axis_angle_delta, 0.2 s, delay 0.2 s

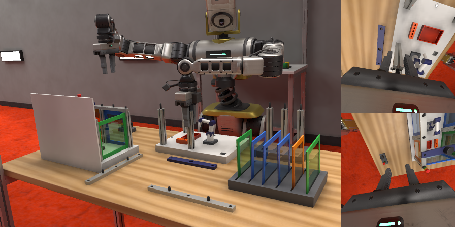R 380 -401 315, 0 0 -100, 100 -9 0, 39. L 446 13 132, 0 0 -100, -100 8 0, 33. Base. Camera 1548 579 477, -84 -49 -24, -49 87 -7

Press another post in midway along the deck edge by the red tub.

right position: 0.0 0.0 0.0
left position: 0.0 0.0 2.5; rotation: 0.52 -0.84 -0.17 0.1
base: 0.0 0.0 0.0
